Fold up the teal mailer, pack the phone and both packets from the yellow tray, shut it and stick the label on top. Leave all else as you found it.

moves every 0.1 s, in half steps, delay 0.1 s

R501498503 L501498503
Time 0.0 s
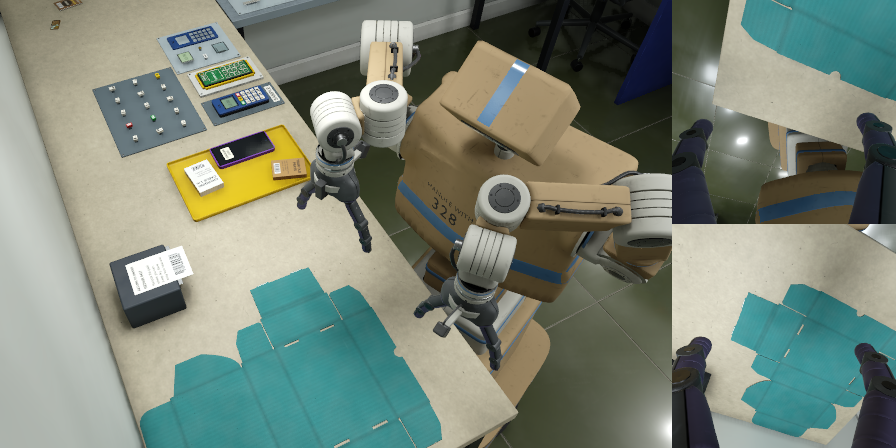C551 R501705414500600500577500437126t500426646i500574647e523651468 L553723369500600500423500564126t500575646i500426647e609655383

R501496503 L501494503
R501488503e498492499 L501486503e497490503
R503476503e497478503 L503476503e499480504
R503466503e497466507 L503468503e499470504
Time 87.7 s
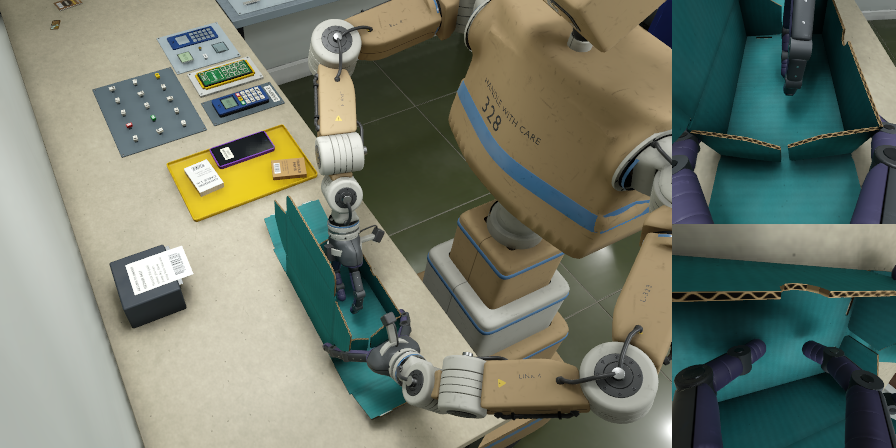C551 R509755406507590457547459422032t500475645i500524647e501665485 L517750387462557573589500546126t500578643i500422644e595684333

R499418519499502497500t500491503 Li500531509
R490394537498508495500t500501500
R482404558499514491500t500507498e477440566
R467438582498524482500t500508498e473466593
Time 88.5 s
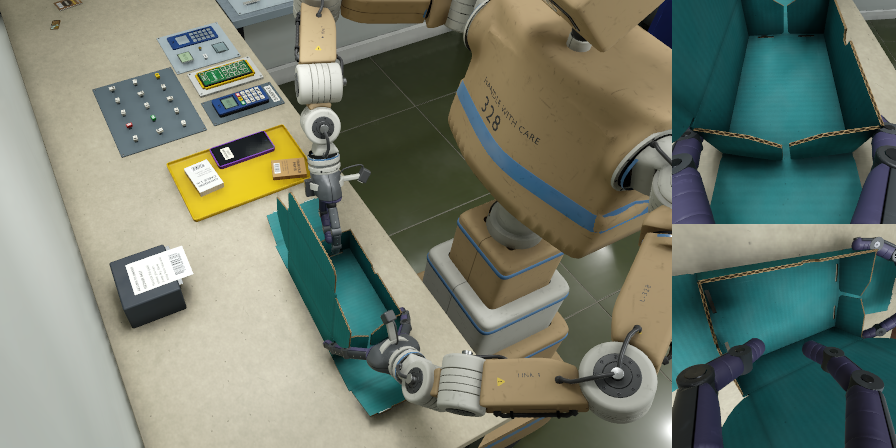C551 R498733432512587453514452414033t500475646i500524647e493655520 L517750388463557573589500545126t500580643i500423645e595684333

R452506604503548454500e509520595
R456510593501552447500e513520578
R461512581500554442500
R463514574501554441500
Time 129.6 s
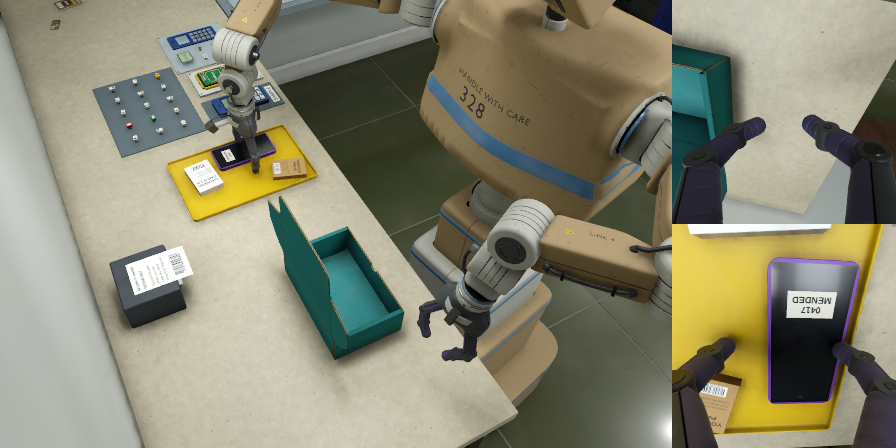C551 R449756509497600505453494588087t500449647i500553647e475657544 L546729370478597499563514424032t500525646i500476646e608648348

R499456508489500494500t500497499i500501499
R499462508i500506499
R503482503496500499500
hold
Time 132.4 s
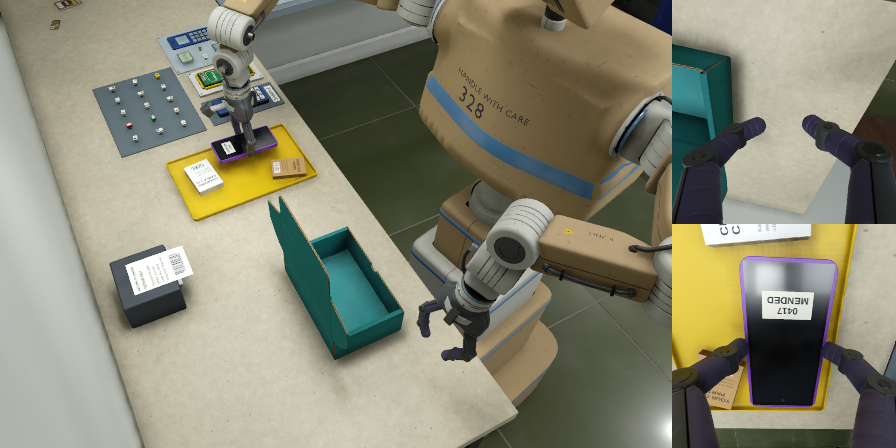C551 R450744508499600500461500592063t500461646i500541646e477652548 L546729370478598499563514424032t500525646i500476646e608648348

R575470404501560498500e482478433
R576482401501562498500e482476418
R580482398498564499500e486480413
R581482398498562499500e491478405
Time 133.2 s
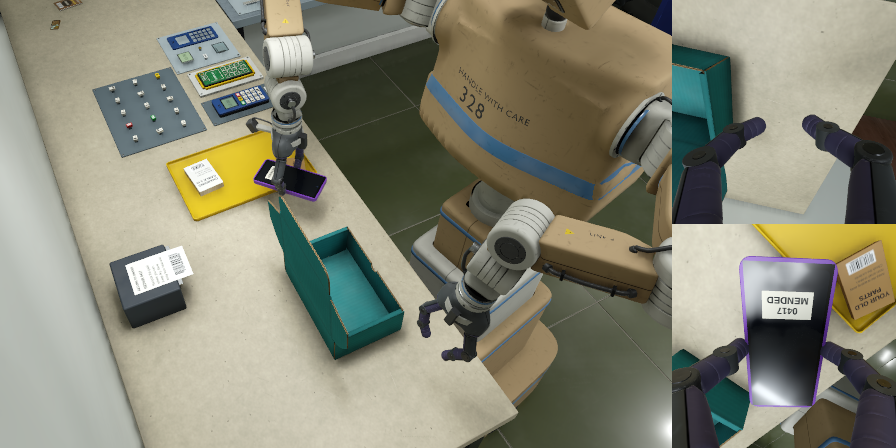C551 R481736466499600501547500588063t500461646i500541646e475643511 L546729370478598499563514424032t500525646i500476646e608648348

R564488394500562500500e532496388
R562492389498560499500e544506384
R557496385498554499500e556502386
R552496385498540499500e566498393
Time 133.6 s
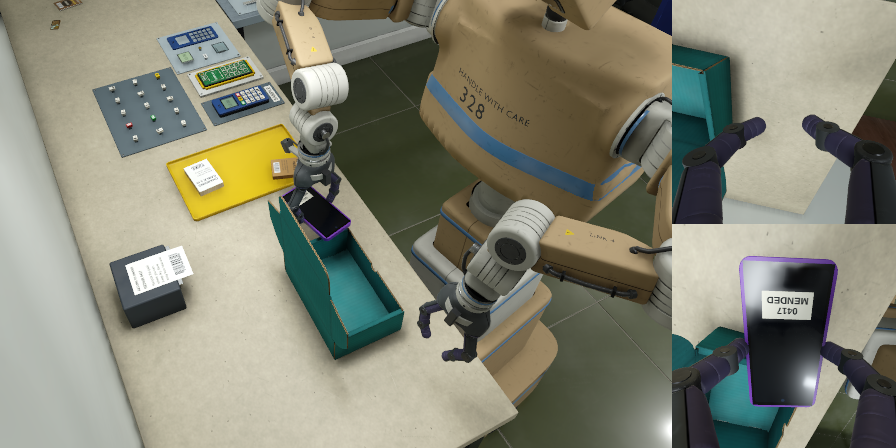C551 R493734445500600501577500564063t500461646i500541646e481643492 L546729369478598499563514424032t500525646i500476646e608648348

R551496387497524501500
R551496387499512502500
R549496394
R531496435497500501500
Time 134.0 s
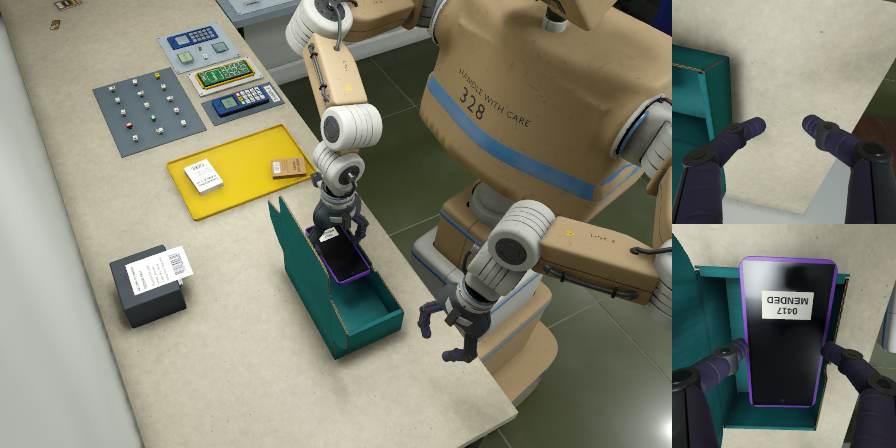C551 R506734417500600501589499546063t500461646i500541646e503645465 L546729369478597499563514424032t500525646i500476646e608648348

hold
R497496503
hold
hold
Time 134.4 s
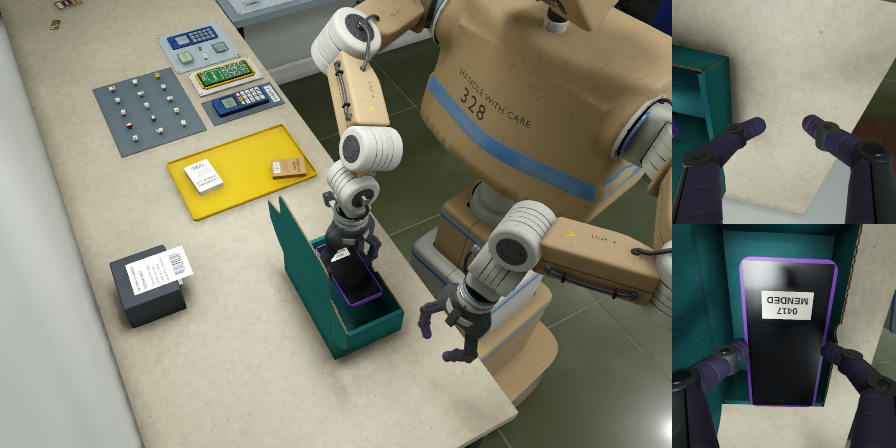C551 R508734411500600500589500546063t500461646i500541646e505646463 L546729369478597499563514424032t500525646i500476646e608648348

hold
hold
R500498506
R497498507
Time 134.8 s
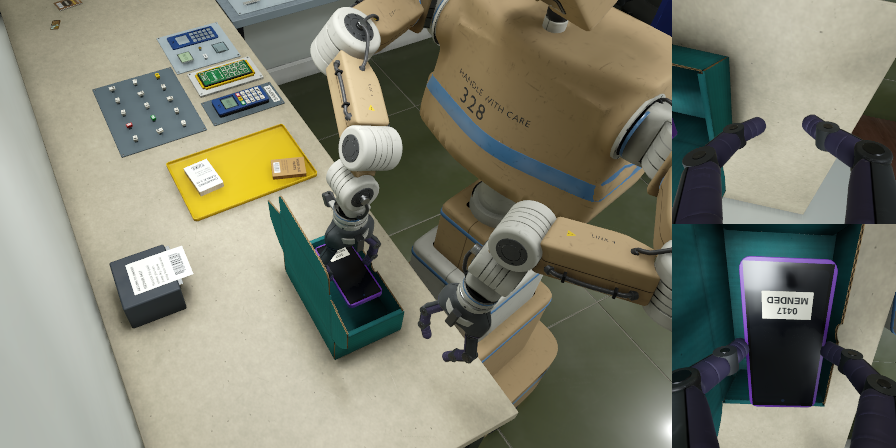C551 R508734411500600500589500546063t500461646i500541646e505646463 L546729369478597499563514424032t500525646i500476646e608648348

hold
hold
hold
R495536502
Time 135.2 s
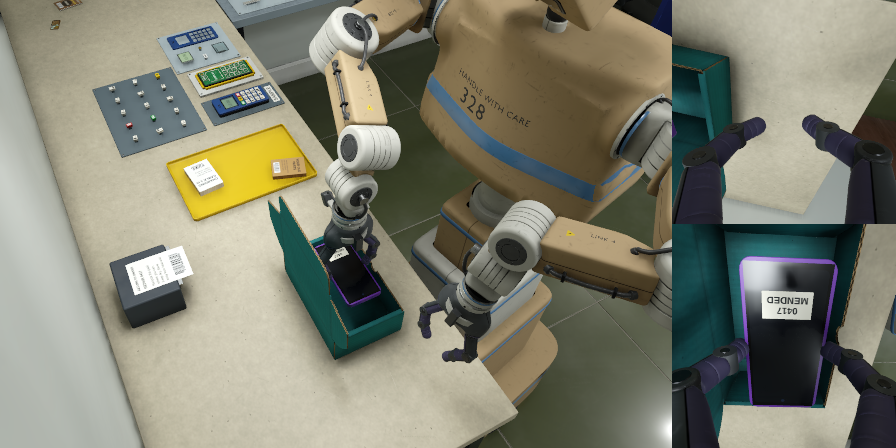C551 R508734412500600500589500546063t500461646i500541646e505646463 L546729369478597499563514424032t500525646i500476646e608648348

R490574498500502500500
R492590499
R496582500
R500560504
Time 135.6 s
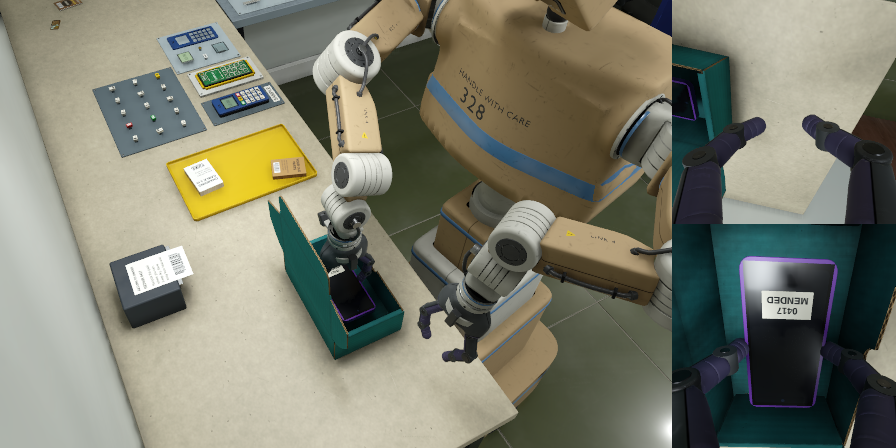C551 R506752411500600501589500546063t500461646i500541646e507658460 L546729369478597499563514424032t500525646i500476646e608648348

R500536504
R500516504
hold
hold
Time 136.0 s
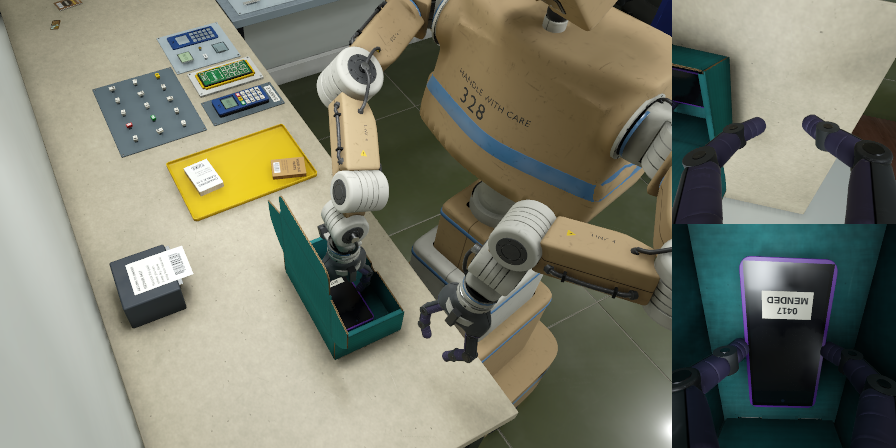C551 R506757411500600500589500546064t500461646i500541646e508662460 L546729369478597499563514424032t500525646i500476646e608648348

Rt500513498i500479497
Rt500505500i500493500
Rt500499500i500501500
Rt500497500i500503500
Rt500496500i500505500
Rt500495500i500505500
Ri500505500
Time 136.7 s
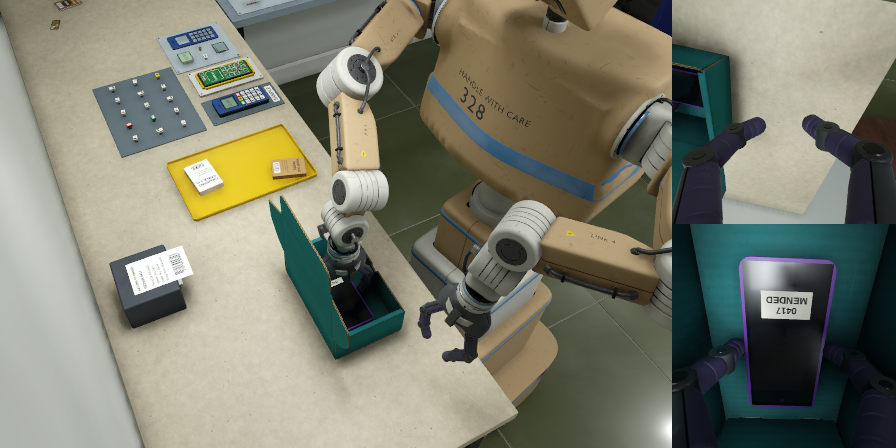C551 R506757411500600500589500546072t500455646i500544646e508662460 L546729369478597499563514424032t500525646i500476646e608648348

Rt500498500i500505500
R500490504
R502444505
R503396510i500499500
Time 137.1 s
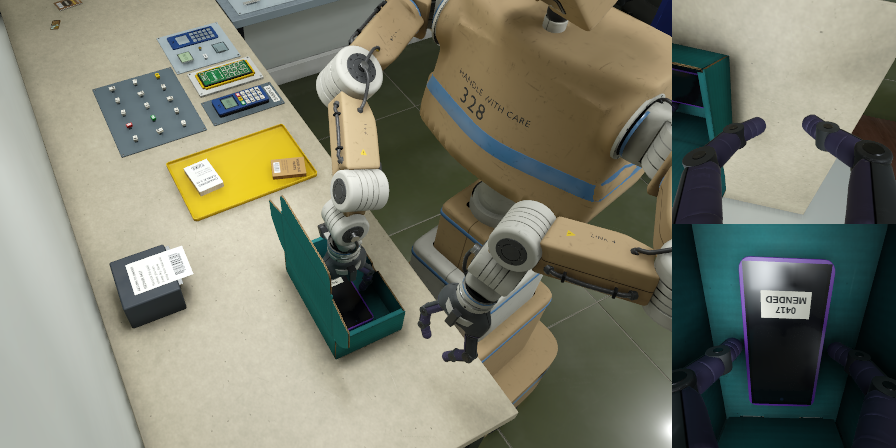C551 R506753411500600500589500546079t500454646i500549646e507659461 L546729369478597499563514424032t500525646i500476646e608648348

R497390535i500497500
R487408568e442424557
R469448597
R456480616
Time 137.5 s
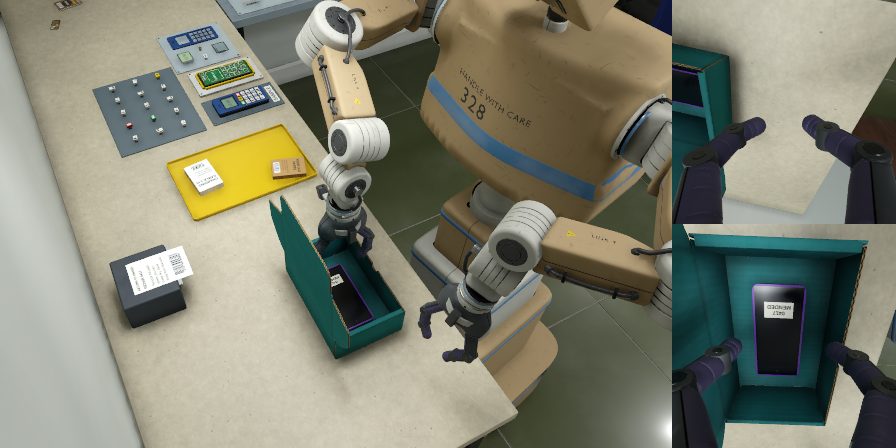C551 R503735423499600499589501546076t500454646i500546646e494644473 L546729369478597499563514424032t500525646i500476646e608648348

R449496624
R448498626501498498500
R442498624
R434500618503496499500
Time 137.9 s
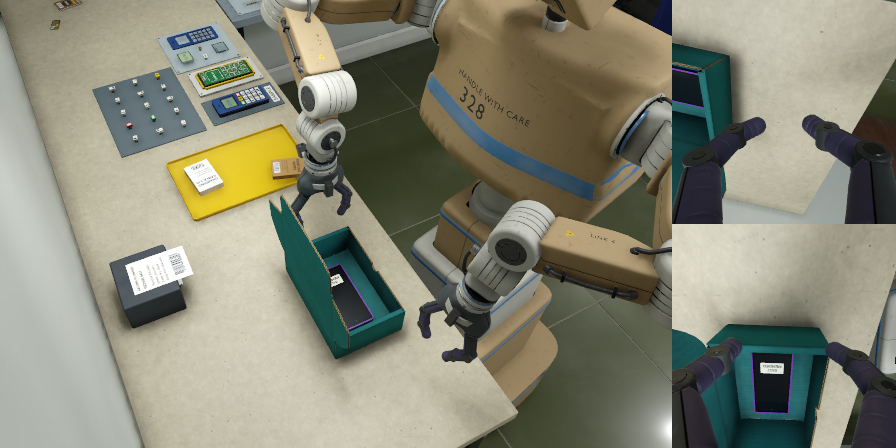C551 R491734449500600499589501546076t500454646i500546646e479642497 L546729369478597499563514424032t500525646i500476646e608648348

R420504602e471498598
R406506589502496501500e483500585
R395508574e489506569
R390510565502498501500
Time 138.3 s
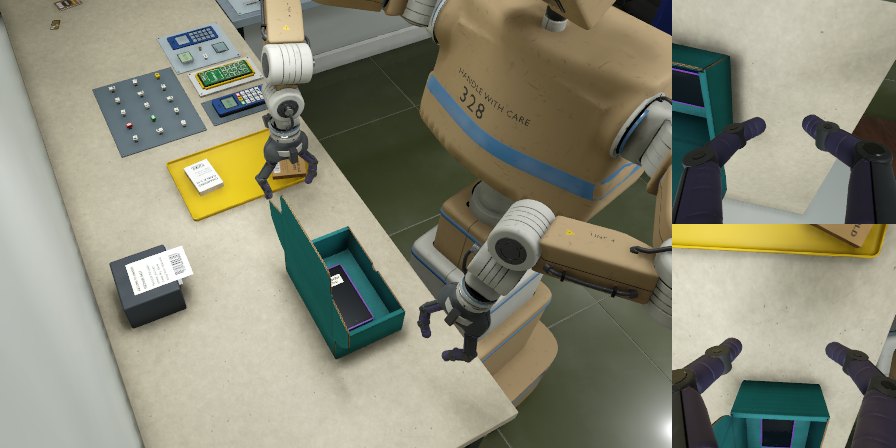C551 R472736468500600499587500549076t500454646i500546646e474643517 L546729370478597499563514424032t500525646i500476646e608648348

R384510563502496501500
R385510561
R386508557499496502500
R384508559
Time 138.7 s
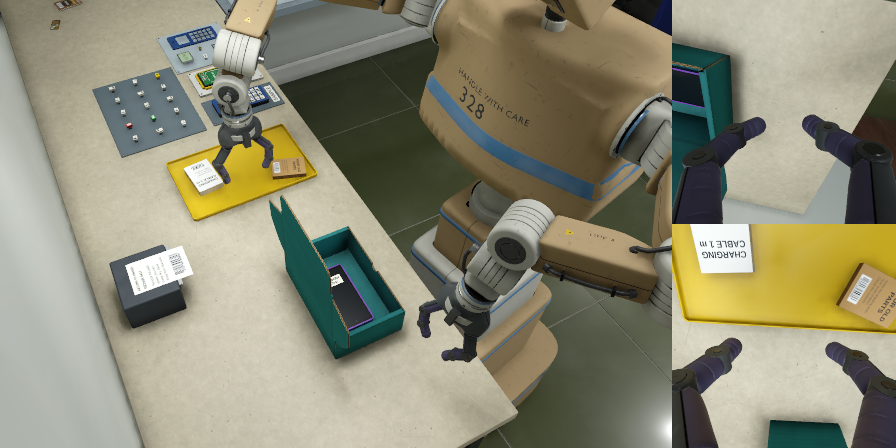C551 R450739480501600500586499550076t500454646i500546646e474645522 L546729370478597499563514424032t500525646i500476646e608648348

R390508554501498503500e495538464
R397510551501498503500
R434506533501498503500
R474498512500498504500
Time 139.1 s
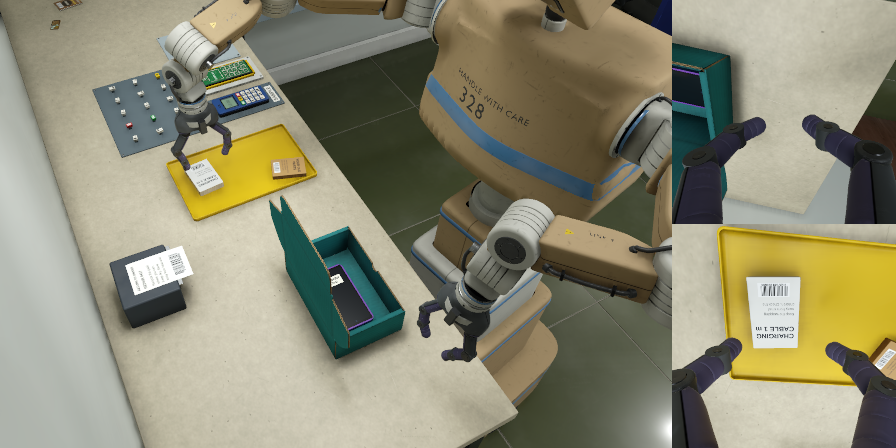C551 R426741492501600500585499552076t500454646i500546646e473653514 L545729370478598499563514424032t500525646i500476646e608648348

hold
hold
hold
hold
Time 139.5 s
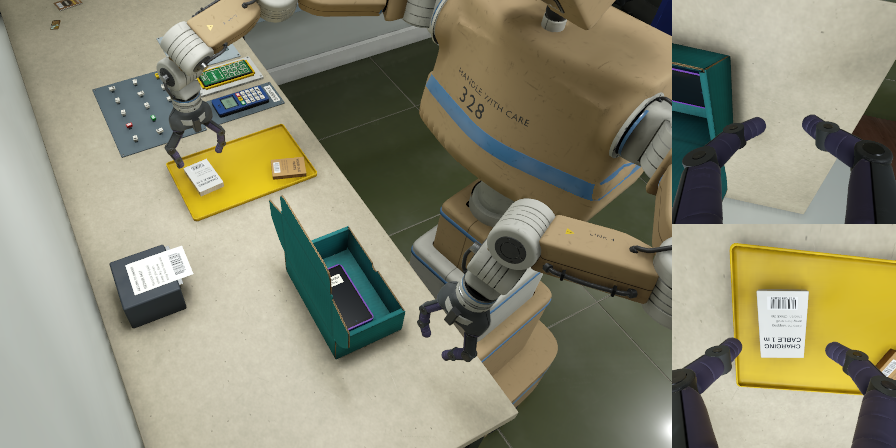C551 R425741492500600500585500552076t500454646i500546646e473653514 L546729370478597499563514424032t500525646i500476646e608648348

R505496498
R506496496
R508494495
hold
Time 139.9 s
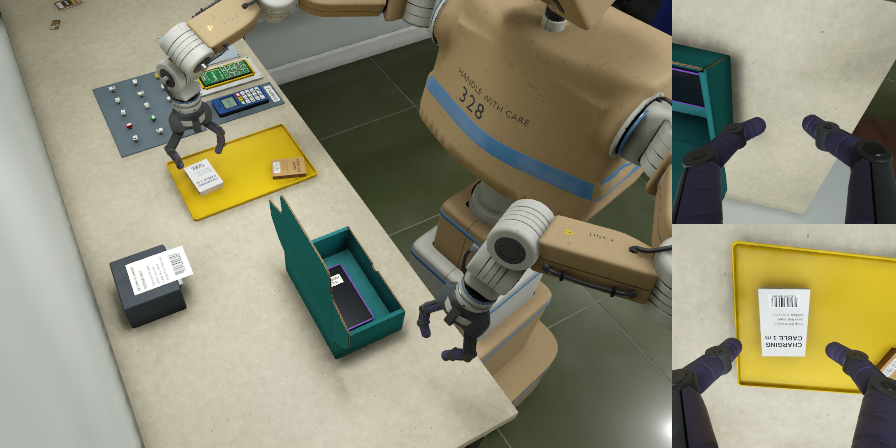C551 R425741491500600500585500553076t500454646i500546646e473653514 L546729370478598499563514424032t500525646i500476646e608648348

hold
hold
R504536501500496500500t500501500i500496500e501538481
R501572503500494500500t500505500i500491500e501564470
R503578503t500501500i500497500e505562474
